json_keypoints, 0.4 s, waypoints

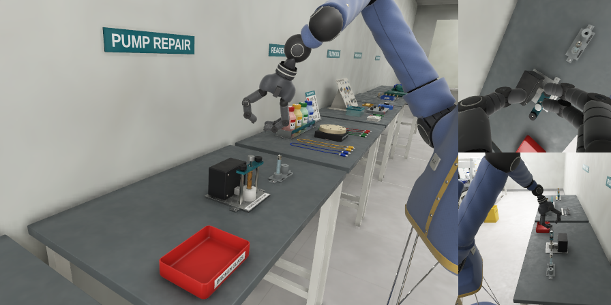R 704 -39 1063, 37 -17 -92, -93 -7 -36, 27, tips 0 -26 158, 15 24 160, -15 24 160. Camera 622 958 1289, 17 -94 -31, -98 -19 4
{"arm": {"points": [660.0, -18.8, 1173.1, 726.1, -36.9, 1071.8, 682.1, -40.3, 1054.7], "thumb": [0.0, -25.6, 158.2], "index": [15.2, 24.3, 159.7], "middle": [-15.2, 24.3, 159.7]}}

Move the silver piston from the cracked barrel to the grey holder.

{"arm": {"points": [701.5, 22.6, 1139.7, 733.0, 11.1, 1022.0, 687.6, 25.5, 1018.1], "thumb": [0.0, -25.8, 158.3], "index": [15.2, 24.6, 159.9], "middle": [-15.2, 24.6, 159.9]}}
